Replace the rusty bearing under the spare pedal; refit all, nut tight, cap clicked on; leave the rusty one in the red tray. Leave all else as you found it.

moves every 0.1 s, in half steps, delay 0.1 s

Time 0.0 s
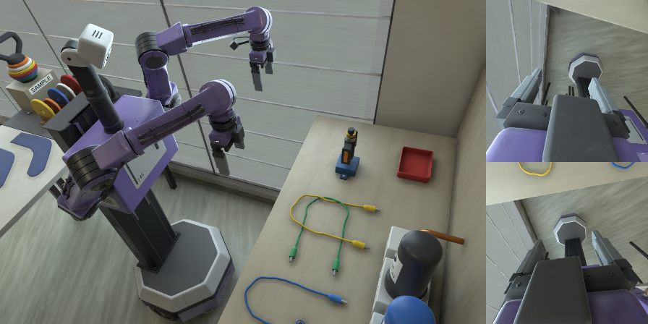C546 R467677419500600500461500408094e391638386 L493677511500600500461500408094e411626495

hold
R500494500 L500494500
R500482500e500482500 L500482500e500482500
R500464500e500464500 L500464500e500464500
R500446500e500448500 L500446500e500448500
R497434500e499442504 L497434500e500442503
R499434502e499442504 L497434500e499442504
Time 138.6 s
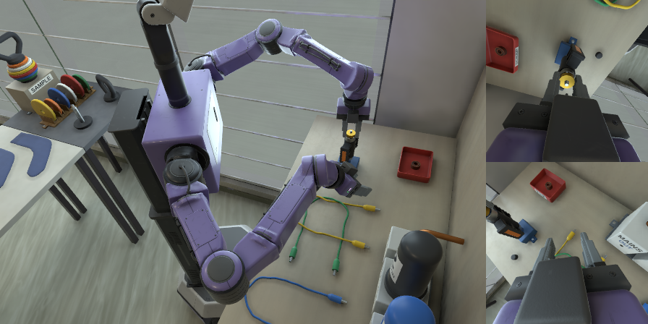C546 R556706410564571530543500409052e465673331 L559705461500600500410500543028e504645525

L498500499502642501500
L498500499502642501500
L498500499500642500500e511542509
L498500499502642501500
L498500499502642501500e509546505
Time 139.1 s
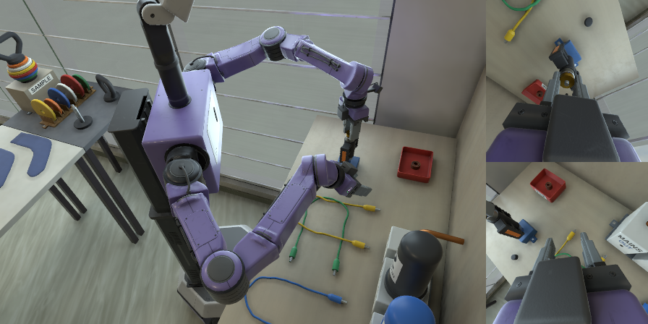C546 R556706410564571530543500409052e465673331 L559705461500600500489500599028e506653526

L498500499502636501500
L498500499500598500500
L498500499500556500500
hold
hold
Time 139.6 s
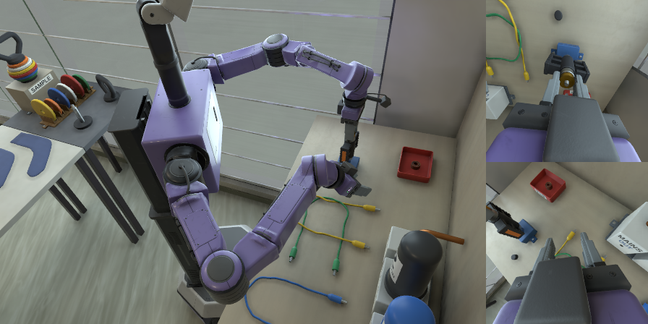C546 R556706410564571530543500410052e465673331 L559705461500600500548500588029e507658527

L500500500
hold
L500500500500502500515
hold
hold
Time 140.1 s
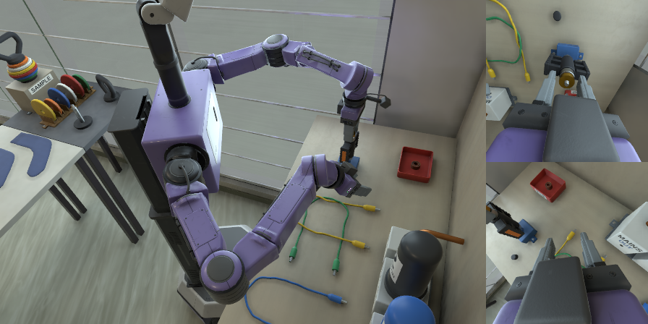C546 R556706410564571530543500409052e465673331 L559705461500600500549500587044e507658527

hold
L499492502
L499480502
L500468500
L498462499
L498466499500480500500
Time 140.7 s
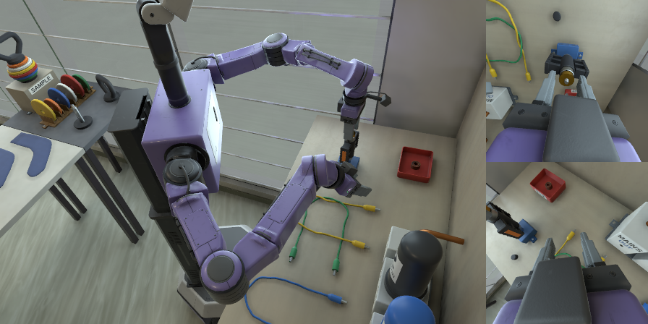C546 R556706410564571530543500409052e465673331 L559702461500600500550500587044e507656526

L500478500500442500500e494478498
L502490501500406500500e493474496
L500496500500386500500e491472498
L500500500500378500500
L500500500500376500500
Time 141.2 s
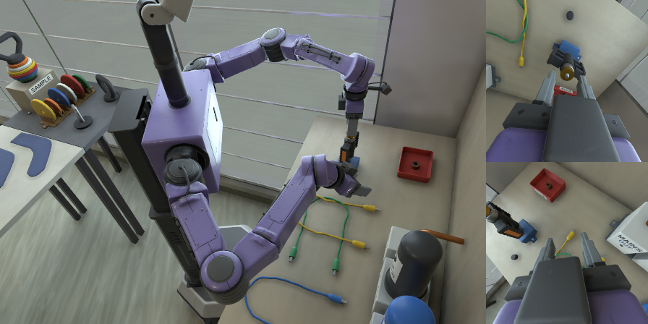C546 R556706410564571530543500409052e465673331 L559698461500600500501500600044e505650525

L493492502500392500510
L480478502500420500500
L452472504500442500500e484462528
L421478506500452500500
L397496509500452500500
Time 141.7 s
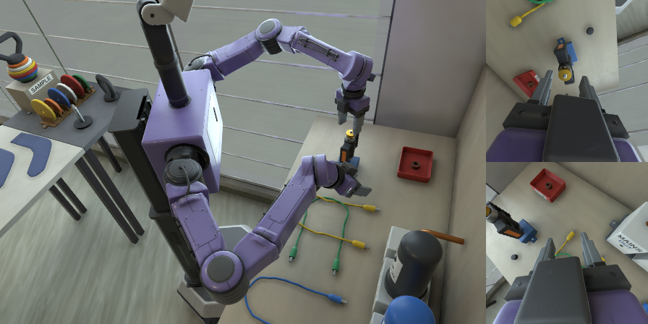C546 R556706410564571530543500410052e465673331 L555695461500600500441500580054e502642528

L389518510499452502500
L401540508499452502500
L424558506499454502500e487492534
L446572504500454503500e497504519
L463582503500454503500e503512508
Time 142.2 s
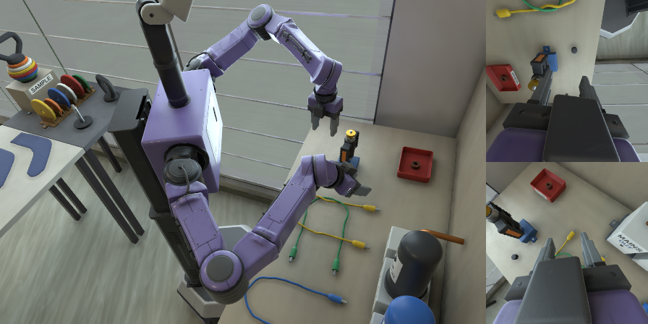C546 R556706410564571530543500410052e465673331 L536701463501600500417501556054e498636538

L477590502500452500500e508516499
L485600503500452500500e514524493
L490610502500452500500e516528487
L494618500500452500500e520534483
L497618500500454500500e521538478
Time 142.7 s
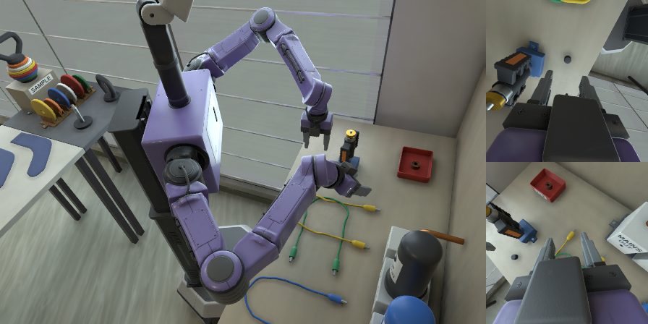C546 R556706410564571530543500409052e465673331 L531721463500600500403500525054e501641536

L500608500500458500500e519538477
L500582500500468500500
L500548500498480499500
hold
hold
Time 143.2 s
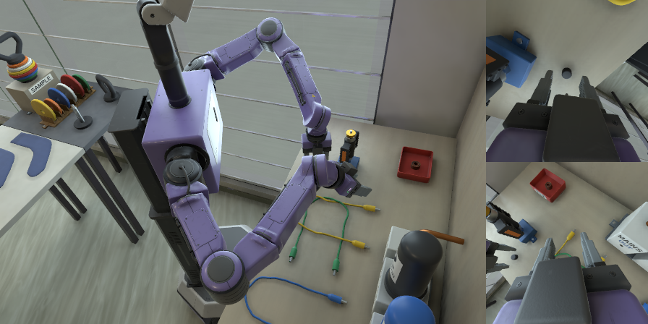C546 R556706410564571530543500409052e465673331 L531739463500600500400500500054e503646533

L499502502500500500500
hold
hold
hold
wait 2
L500510500500500500484
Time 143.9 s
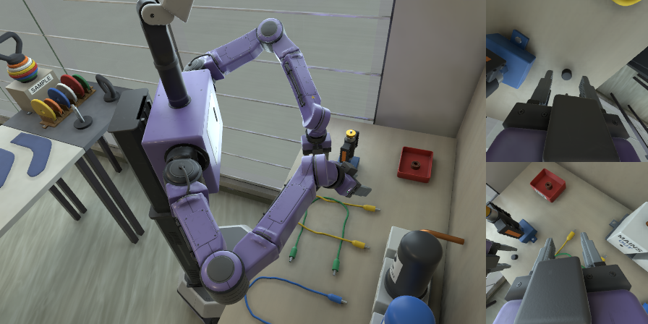C546 R556706410564571530543500409052e465673331 L531739463500600500400500500054e503647533

L500520500
L500530500
L502530501
L502522501
hold
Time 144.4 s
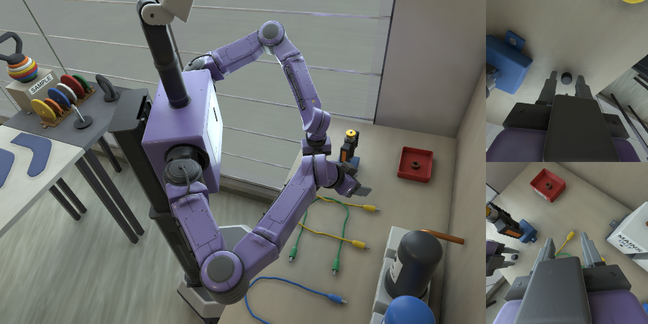C546 R556706410564571530543500409052e465673331 L531744463500600500400500500038e504649532

hold
L499502502500500500472
hold
hold
L500500500
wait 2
